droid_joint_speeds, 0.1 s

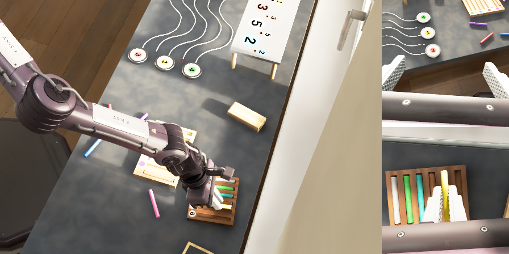R joints 34 64 -67 52 -29 -8 -73, 480 -640 796, 36 -26 -90, -59 -81 0, 9. L joints 6 54 -34 125 -41 -15 -133, 401 51 990, 34 -71 -62, -90 -43 -1, 110. Torso joints 837. Camera 86 -1178 2135, 27 48 -83, 89 -45 3

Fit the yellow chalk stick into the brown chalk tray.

[-0.02, -0.23, -0.04, -0.31, 0.12, 0.07, -0.08, 0.93, -0.01, 0.01, 0.00, 0.01, 0.01, 0.00, 0.00, 0.00, 0.000]
